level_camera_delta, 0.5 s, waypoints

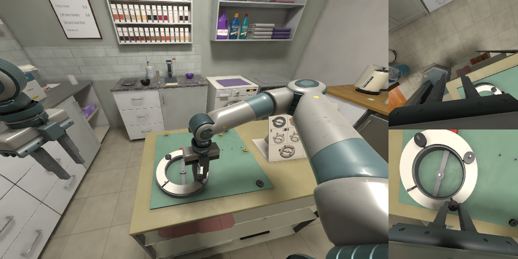R 25 494 328, 0 100 0, 97 0 25, 31. L -369 326 245, 0 100 0, 9 0 100, 44. Base. Camera 1417, 0 60 80, 100 0 0

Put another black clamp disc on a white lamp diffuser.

R500504501500500500469 L500500500 B500500500
